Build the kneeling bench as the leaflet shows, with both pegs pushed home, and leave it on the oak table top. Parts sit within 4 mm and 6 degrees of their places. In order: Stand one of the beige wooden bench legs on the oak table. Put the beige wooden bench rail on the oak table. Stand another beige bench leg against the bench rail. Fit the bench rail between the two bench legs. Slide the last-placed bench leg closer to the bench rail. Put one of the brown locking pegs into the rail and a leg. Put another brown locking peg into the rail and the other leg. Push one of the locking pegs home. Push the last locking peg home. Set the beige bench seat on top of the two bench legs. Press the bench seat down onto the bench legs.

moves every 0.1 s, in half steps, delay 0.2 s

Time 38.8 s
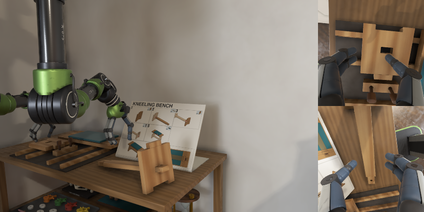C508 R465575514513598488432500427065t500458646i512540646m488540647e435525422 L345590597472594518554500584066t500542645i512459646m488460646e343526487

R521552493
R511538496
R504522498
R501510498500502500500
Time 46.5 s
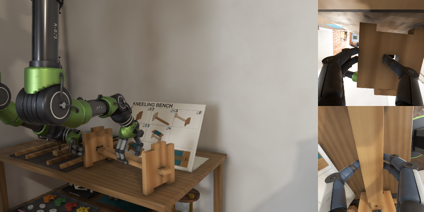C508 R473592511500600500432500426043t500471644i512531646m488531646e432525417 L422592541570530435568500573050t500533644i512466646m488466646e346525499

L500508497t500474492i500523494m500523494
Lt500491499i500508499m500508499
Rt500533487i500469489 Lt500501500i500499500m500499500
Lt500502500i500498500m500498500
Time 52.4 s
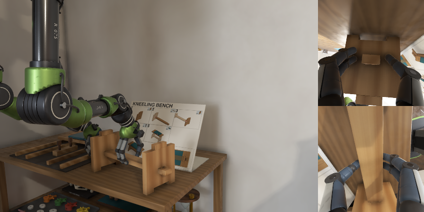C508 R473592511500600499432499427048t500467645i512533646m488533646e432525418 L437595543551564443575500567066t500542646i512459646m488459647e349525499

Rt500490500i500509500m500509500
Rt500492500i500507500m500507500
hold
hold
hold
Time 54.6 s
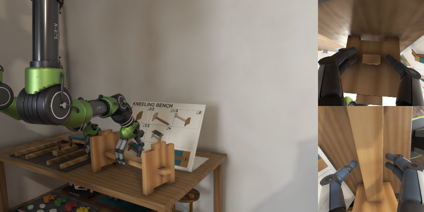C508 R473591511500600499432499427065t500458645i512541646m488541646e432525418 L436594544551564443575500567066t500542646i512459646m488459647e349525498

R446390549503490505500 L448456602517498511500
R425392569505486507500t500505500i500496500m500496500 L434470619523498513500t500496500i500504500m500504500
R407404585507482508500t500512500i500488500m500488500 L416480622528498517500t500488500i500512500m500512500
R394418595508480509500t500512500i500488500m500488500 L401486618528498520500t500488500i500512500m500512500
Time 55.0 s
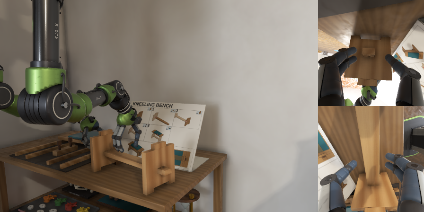C508 R468575516499600500435499424065t500458645i512541646m488541646e434525420 L429586557549569447574498567066t500542646i512459646m488459647e349525502

R383438599507478511500t500507500i500493500m500493500 L388484610529498521500t500492500i500507500m500507500
R377454601507476511500t500509499i500494499m500494499 L378482600529498521500t500490498i500507499m500507499
R373472603509476512500t500502500i500497500m500497500 L372478590529498521500t500496500i500503500m500503500
R370486604509478512500t500508498i500493499m500493499 L373474583528498522500t500489497i500508498m500508498
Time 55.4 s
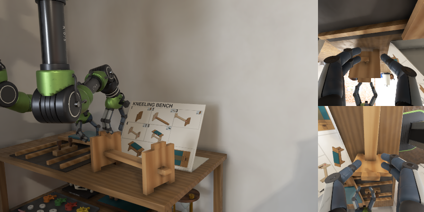C508 R451563531494600504443500418043t500470645i512530646m488530646e437526432 L413584576542581459574496567043t500530646i512470647m488470647e348524507

R368502602510480513500t500520493i500483496m500484496 L379474575527498521500t500480493i500516496m500517496
R368512599510480513500t500503500i500498500m500498500 L391476570525498520500t500503501i500500501m500500501
R367524597511480511500t500492503i500504502m500504502 L410486562523498516500i500495502m500495502
R367532594511482511500 L431496552518498512500
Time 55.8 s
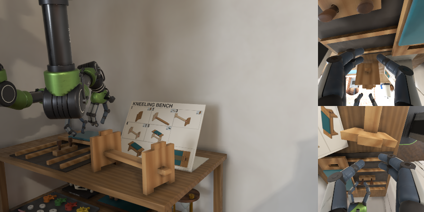C508 R429561547488599507454500411017t500485641i512519644m488519644e435525446 L393581590533590473573494568015t500514641i512482644m488482644e346524508

R368540589511484511500t500493502m500504501 L455510538514498508500t500505501
R371544586511486511500i500502500 L474518523
R378546580513488510500
R389546570513490510500 L498508503
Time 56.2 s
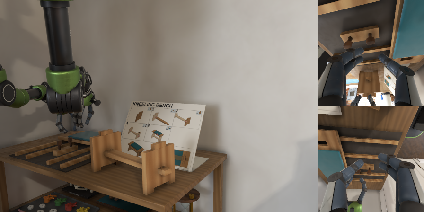C508 R407566563481598510463502407035t500473645i512525647m488525647e430522458 L381581598527595482573492568035t500527646i512475647m488475647e345524510

R404542557512492507500 L501500498502500501500
R421538545511494506500
R444530529
R465524518505498504500
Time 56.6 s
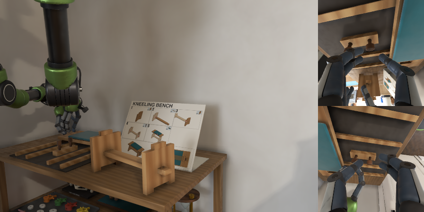C508 R389573574476596514468506405036t500473646i512526647m488526647e424517468 L380582600526595483573492568036t500527646i512474647m488474647e345524511

R481514508503500502500
R493508502
hold
hold
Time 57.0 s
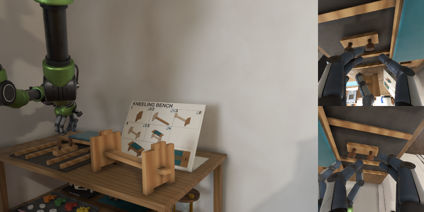C508 R383577577474595516469508405036t500473646i512526647m488526647e422516471 L380582599526595484573492568036t500527646i512474647m488474647e345524510

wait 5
L501498498
R502498497
hold
hold
hold
L502514497
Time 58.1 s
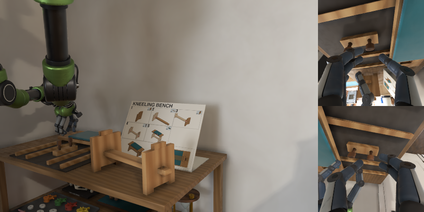C508 R383577577474595517469508405036t500473646i512526647m488526647e422516471 L381582599526595484573492568036t500527646i512474647m488474647e345524511

L502530497
L502542497
L500544497
L500538497
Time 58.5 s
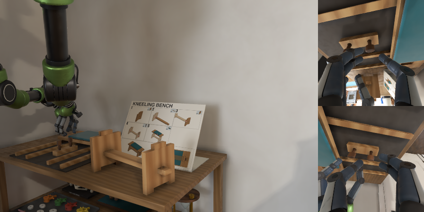C508 R383577577474595517469508405036t500473646i512526647m488526647e422516471 L381586599526595483573492568036t500527646i512474647m488474647e345523511

L500530497
L500518497
hold
hold
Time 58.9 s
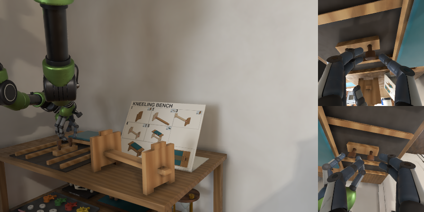C508 R383578577474595516469508405036t500473646i512526647m488526647e422516471 L381591599526595483573492568036t500527646i512474647m488474647e345523512

Lt500495500i500504500m500504500
Li500505500m500505500
Lt500495500i500505500m500505500
Lt500495500i500505500m500505500
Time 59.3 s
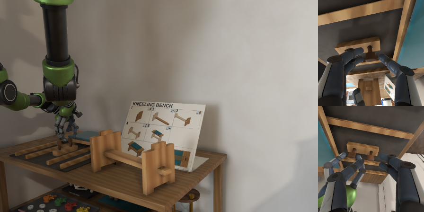C508 R383577577474595517469508405036t500473646i512526647m488526647e422516471 L381592599526595484573492568030t500524646i512477647m488477647e345523512

Lt500495500i500505500m500505500
Lt500495500i500505500m500505500
Lt500500499i500505500m500501500
Lt500501499i500505500
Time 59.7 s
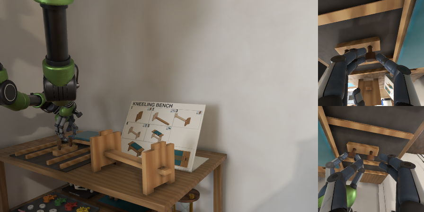C508 R383577577474595516469508405036t500473646i512526647m488526647e422516471 L381592599526595484573492568021t500519646i512483647m488481647e345523512

Li500505500
Li500505500
Li500505500
Lt500501500i500505500
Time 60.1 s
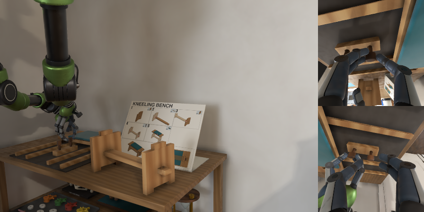C508 R383578577474595516469508405036t500473646i512526647m488526647e422516471 L381592599526595484573492568019t500521645i512488647m488481647e345523512

Li500505500
Lt500499500i500501499m500502499
Lt500495498i500502498m500505498
Lt500491497i500505497m500508497
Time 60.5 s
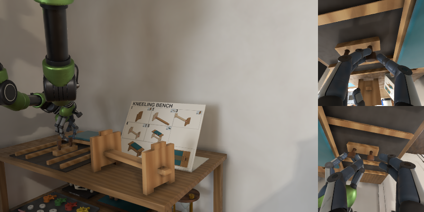C508 R383577577474595517469508405036t500473646i512526647m488526647e422516471 L381592599526595484573492568017t500522645i512493647m488481647e345523512

Lt500489496i500506497m500510497
Lt500491497
Lt500493498
Li500501500m500511496
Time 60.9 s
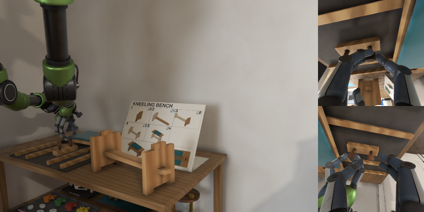C508 R383577577474595516469508405036t500473646i512526647m488526647e422516471 L381592599526595484573492568011t500518644i512498644m488481647e345523512

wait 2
R487486507 L501474496
R472476516 L498448499
R457480525 L485424509502498501500
R453498527 L471414520
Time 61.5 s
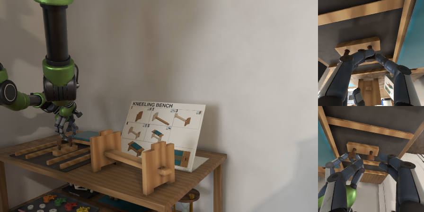C508 R383577578474595516469508405036t500473646i512526647m488526647e422516471 L381592599526595483573492568011t500518644i512499643m488481647e345523512

R463522521 L462416529499500502500t500495499m500509497
R477536513 L460426527496500499500t500497500i500499501m500508498
R491540505 L467446520
R497532500 L477464510500502500500t500496499
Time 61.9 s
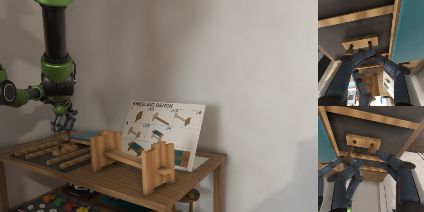C508 R375577582474595516469508405036t500473646i512526647m488526647e417511478 L376578603526595484573492568010t500518644i512499643m488482646e344523514

R500520497 Lt500495498i500501500m500508498
L494490498
L498496496500500500500
hold
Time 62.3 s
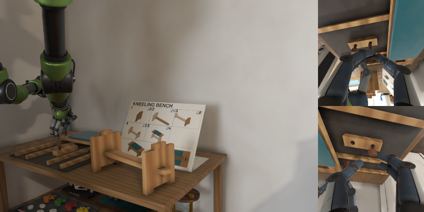C508 R374582583474595516469508405036t500473646i512526647m488526647e416510479 L373572605526595483573492568010t500518645i512499644m488482647e344522515

hold
hold
hold
R500512497
R498528496
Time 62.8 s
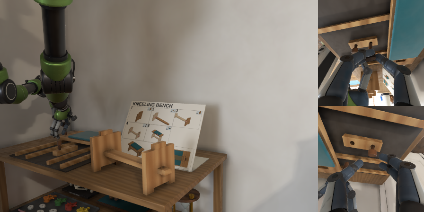C508 R374583583474595516469508405036t500473646i512526647m488526647e416510479 L372572605526595483573492568010t500518645i512499644m488482647e344522515

R498542496
R498544496
R500540497
R500530497
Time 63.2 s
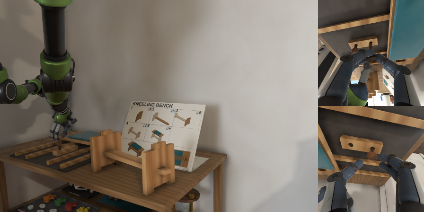C508 R374588583474595516469508405036t500473646i512526647m488526647e415509481 L372572605526595483573492568010t500518645i512499644m488482647e344522515

hold
hold
R501500496
Rt500504500i500496500m500496500 Lt500496499i500502499m500509497
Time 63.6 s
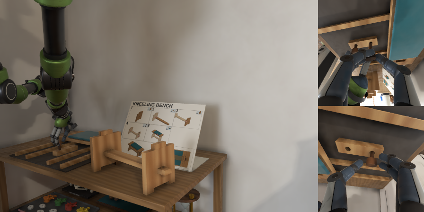C508 R374592583474595516469508405036t500473646i512526647m488526647e415507483 L372572605526595483573492568010t500518645i512499644m488482647e344522515

Rt500505500i500495500m500495500
Rt500505500i500495500m500495500
Rt500505500i500495500m500495500
Rt500505500i500495500m500495500
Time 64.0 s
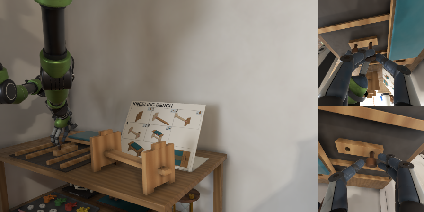C508 R374592583474595517469508405029t500477646i512523647m488522647e415507483 L372572605526595483573492568010t500518645i512500644m488483647e344522515

Rt500505500i500495500m500495500
Rt500500499i500495500m500499500
Rt500499500i500495500
Ri500495500
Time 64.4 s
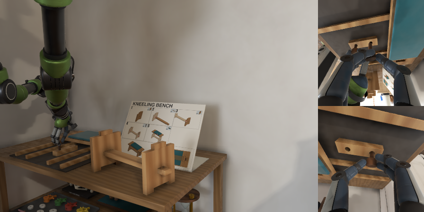C508 R374592583474595517469508405020t500481646i512516647m488519647e415507483 L372572605526595483573492568010t500518645i512500644m488483647e344522515

Ri500495500
Ri500495500
Ri500495500
Ri500495500
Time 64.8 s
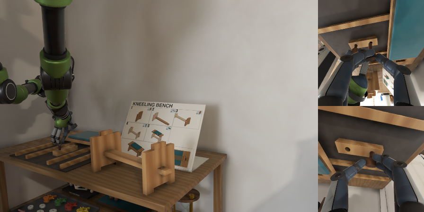C508 R374592583474595516469508405019t500479646i512511647m488519647e415507483 L372572605526595483573492568010t500518645i512500644m488483647e344522515

Rt500501500i500497500
Rt500506498i500498498m500496498
Rt500509497i500496498m500493498
Rt500506498i500498499m500494499
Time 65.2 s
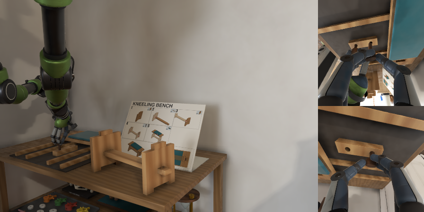C508 R374592583474595516469508405016t500479646i512507647m488519647e415507483 L372572605526595483573492568010t500518645i512500644m488483647e344522515

Ri500499499m500493498
Rt500504499i500499500m500492498
hold
Rt500505499i500499500
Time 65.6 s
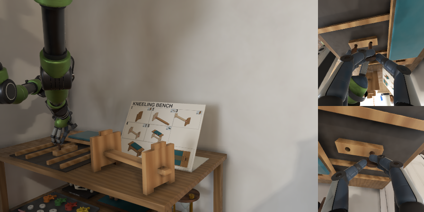C508 R374592583474595516469508405012t500482645i512504645m488519647e415507483 L372572605526595483573492568010t500518645i512500644m488483647e344522515

Rm500491497
Rt500506498i500499499
R501490498 L492498504
R500476497i500499499 L476498514
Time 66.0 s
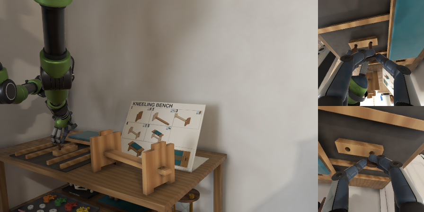C508 R374592583474595516469508405012t500482645i512503645m488519647e415507483 L372572605526595483573492568010t500518645i512500644m488483647e344522515

R502454494t500506498i500499500m500490497 L456498526i500502499m500508498
R504436488 L439498538
R514428473 L434498542
R527432450502502501500 L435498540
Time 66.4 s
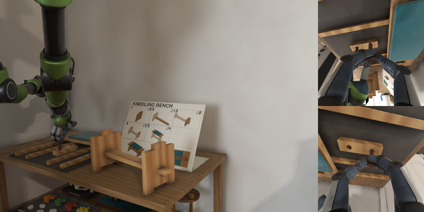C508 R374587582474595517469508405011t500483645i512502644m488519647e416510480 L367572608526595483573492568010t500518645i512500644m488483647e342521519

R541442425t500507498i500499500m500489497 L447496532
R554452403500504503500t500508497i500498499m500488496 L459496523
R563460384500504503500t500509497 L473496515
R573468369501506506500i500498499m500487496
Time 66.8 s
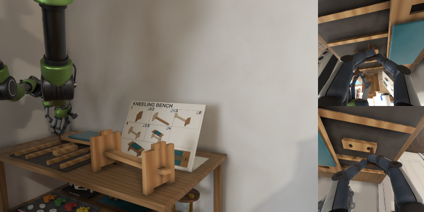C508 R378578575474595518468509406010t500483645i512501644m488519647e420515471 L358572614526595483573492568010t500518645i512500643m488483647e340519524

R578474360501506506500 L494498501
R581480355501506506500
R580482357500506503500
R574486365500506503500
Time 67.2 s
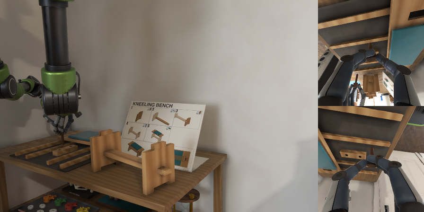C508 R390572555472594519465508407009t500483645i512500643m488519647e429524450 L356572615526595483573492568010t500518645i512500643m488483647e339518527

R567488380500506503500
R556492397
R546492419500504503500
R533494439
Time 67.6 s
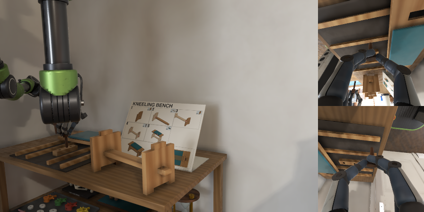C508 R403570533471593521461508408009t500483645i512499643m488519647e440525423 L355572615526595483573492568010t500518645i512500643m488483647e339518527

R521496461499502502500
hold
R506498489
hold
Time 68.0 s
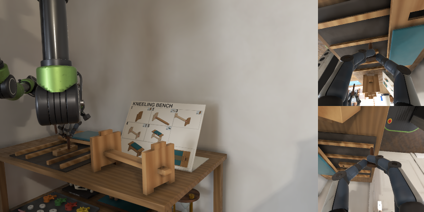C508 R408569525470593521460508409009t500483645i512499643m488519647e442524414 L355572615526595483573492568010t500518645i512500643m488483647e339518527

hold
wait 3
B500498500
Rt500507498m500486495 B498491500
B497480500
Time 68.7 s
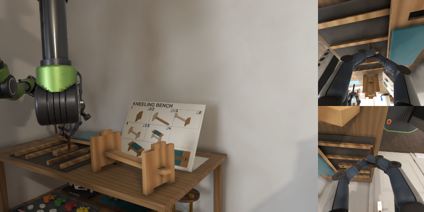C508 R408569525470593521460507409009t500483645i512499643m488519647e442524414 L355572615526595483573492568010t500518645i512500643m488483647e339518527

B495468500
B493458500
B491449500
R502498494502500501500 B491442500
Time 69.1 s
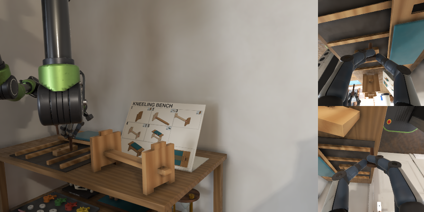C508 R414569519470593520460507409009t500483645i512499643m488519647e451524406 L362573610527595483573492568010t500518645i512500643m488483647e348518519

B490437500
B489433500
B488431500
B489430500
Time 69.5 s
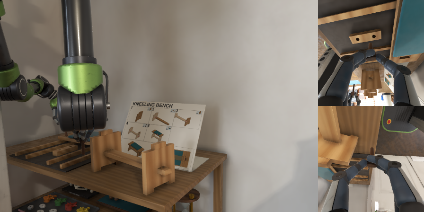C508 R433569502470593521460507409009t500483645i512499643m488519647e470524389 L381572593526595483573492568010t500518645i512500643m488483647e367518502

B489431500
B490434500
R500500500 B490439500
B491446500
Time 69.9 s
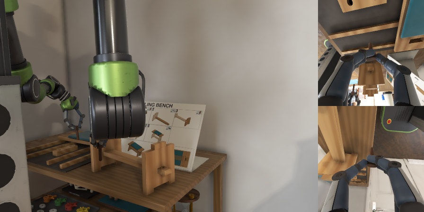C508 R455569483470593521460508409009t500483645i512499643m488519647e491524370 L403572573526595483573492568010t500518645i512500643m488483647e388518483

B492454500
B494463500
B496473499
B498485500
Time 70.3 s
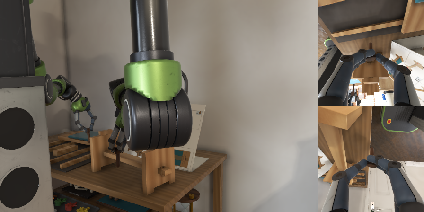C508 R470569469469593521460508409009t500483645i512499643m488519647e504524359 L418572560526595483573492568010t500518645i512500643m488483647e401518472

hold
hold
hold
hold
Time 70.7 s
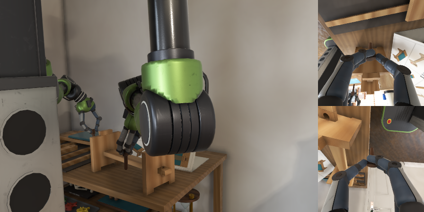C508 R476569465469593521460508409009t500483645i512499643m488519647e509524354 L424572555526595483573492568010t500518645i512500643m488483647e406518467

hold
hold
hold
hold
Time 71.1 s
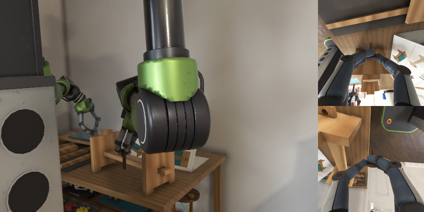C508 R475569465470593521460507409009t500483645i512499643m488519647e509524354 L423572556526595483573492568010t500518645i512500643m488483647e406518467

hold
hold
hold
hold
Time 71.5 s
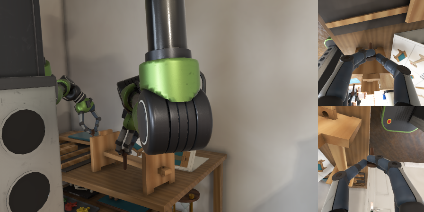C508 R475569465470593521460507409009t500483645i512499643m488519647e509524354 L423572556526595483573492568010t500518645i512500643m488483647e406518467

R521494493500502500500 L516494487499508502500
R543490491500506500500 L531490474499516502500
R571484485498508499500 L551488461498524503500
R590484482496506499500 L560488453498528503500
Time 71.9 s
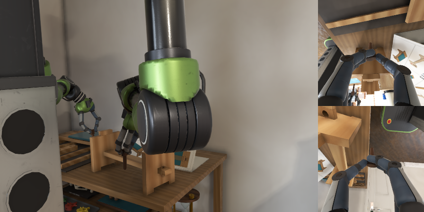C508 R476569465470593521460507409009t500483645i512499643m488519647e509524353 L424572555526595482574492567010t500518645i512500643m488483647e407518467

R609490494493502499500 L561492452495528503500
R617498516492498501500 L553496455496524502500
R609508543498496503500 L540500465497516500500
R590514561502494504500 L530504475499510502500
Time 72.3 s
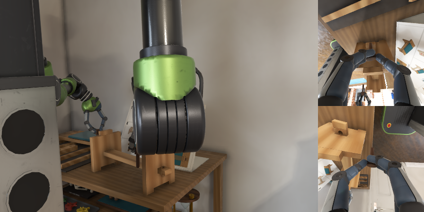C508 R491567464470594519457505410009t500483645i512499643m488519647e505524352 L433571548521595477583495555010t500518645i512500643m488483647e410519465

R568516566508494503500 L518504484
R547514563509494502500
R528514548509496502500 L502498494
R513512536
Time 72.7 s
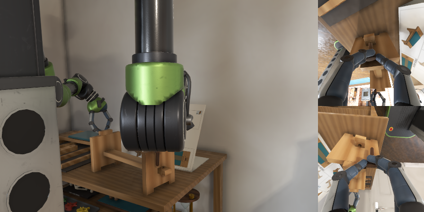C508 R504569472468593518460504409009t500483645i512499643m488519647e502525360 L437571545519595475586496550010t500518645i512500643m488483647e411520463

R505508519t500507498m500485494 Lt500495499i500502499m500509497
hold
hold
hold
